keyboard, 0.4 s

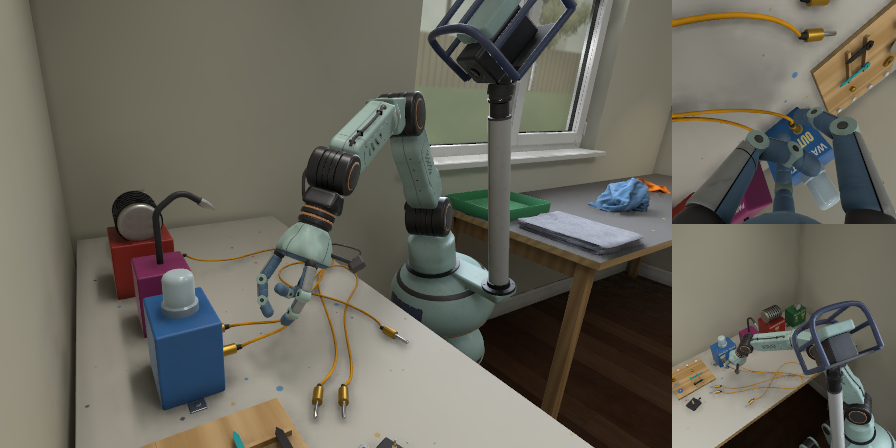R -73 351 585, -30 86 -41, -49 -51 -71, 31, tips 0 28 102, 19 11 146, -18 10 147. Base. Camera 1243, 1 32 95, 100 -4 0

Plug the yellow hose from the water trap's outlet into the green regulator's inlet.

> d28 f7 w17 i1 q16 x1
